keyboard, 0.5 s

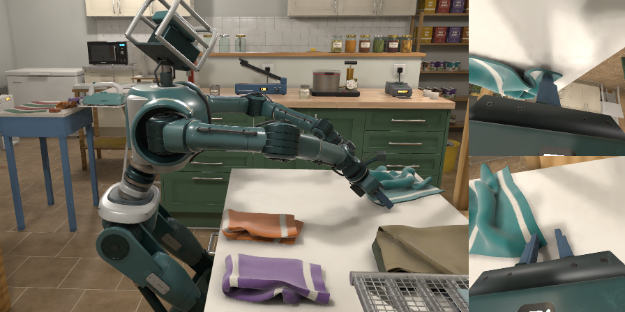R 457 494 1201, 71 70 9, 13 0 -99, 33. L 465 493 1504, 69 72 -9, 13 0 99, 0. Base. Camera 1312, 0 28 96, 100 0 0

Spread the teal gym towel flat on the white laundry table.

R> a24 s23 e3 x1 L> a19 w2 q3 j1
